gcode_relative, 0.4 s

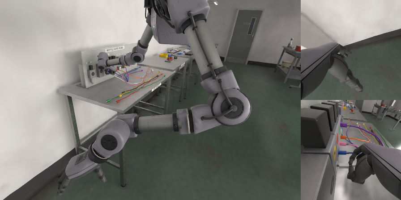R 408 -665 92, 31 -30 -90, -78 -63 -6, 0, tips 14 36 109, 21 53 111, 5 44 67, -12 42 58, -27 39 53. L 310 392 64, 0 0 -100, -100 0 0, 96, tips 15 12 123, 26 -105 124, 5 -106 125, -16 -106 122, -40 -102 103. Base. Camera 143 750 542, -8 -89 -45, -100 6 5

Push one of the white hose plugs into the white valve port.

T1 G91 G1 X4.1 Y-2.0 Z2.1
T1 M100 (thumb) 0.9 2.9 -1.5
T1 M100 (index) 0.0 -2.4 -1.0
T1 M100 (middle) 0.0 0.1 -1.1
T1 M100 (ring) 0.0 0.0 -1.1
T1 M100 (little) 0.1 1.1 -0.6
